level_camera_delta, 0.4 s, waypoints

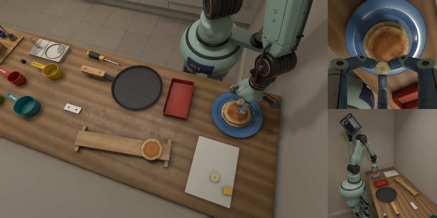R 291 640 302, 0 100 0, -98 0 -19, 27, tips 0 -21 133, 18 11 132, -19 11 133. Base. Camera 723, -3 92 40, 100 4 0

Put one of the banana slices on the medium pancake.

R497539497501500501496t500502500i498499499m502499500 B500500500
